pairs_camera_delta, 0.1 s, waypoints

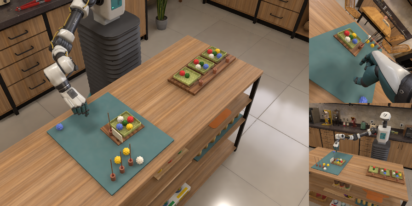R -346 41 1381, 0 71 71, 81 41 -41, 28, tips 15 17 125, 15 77 126, 7 44 74, -10 41 66, -22 39 59. Base. Camera 1095, 0 -71 -71

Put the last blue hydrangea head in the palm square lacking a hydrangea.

position x=-74 y=+24 z=-12 rotation rx=+0.1 ry=+7.1 rz=+7.4 grip=-1 thumb thumb_x=+0 thumb_y=+0 thumb_z=+0 index index_x=+0 index_y=+0 index_z=+0 middle middle_x=+0 middle_y=+0 middle_z=-1 ring ring_x=+0 ring_y=+0 ring_z=+0 little little_x=+0 little_y=+0 little_z=-1 | base forward=+0 left=+0 turn_left=+0.0
